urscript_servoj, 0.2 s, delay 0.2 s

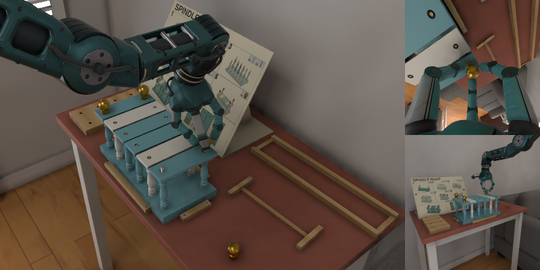R joints -36 41 44 21 -95 67, 491 301 166, 25 -14 -96, 82 -49 29, 33, tips 0 -25 153, 21 12 152, -22 13 153. Torso joints 823. Base. Camera 371 -430 763, 12 78 -62, 99 -15 1
servoj([-0.6286, 0.7188, 0.7733, 0.3738, -1.6515, 1.1635])
rq_move(197)
set_thumb([0.000, -0.025, 0.153])
set_index([0.021, 0.012, 0.152])
set_middle([-0.022, 0.013, 0.153])
set_torso([0.823])
set_base([0.000, 0.000, 0.0000])

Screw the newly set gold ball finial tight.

servoj([-0.6292, 0.7412, 0.7303, 0.0974, -1.8753, 0.2513])
set_index([0.022, 0.013, 0.152])
set_base([0.000, 0.000, -0.0001])
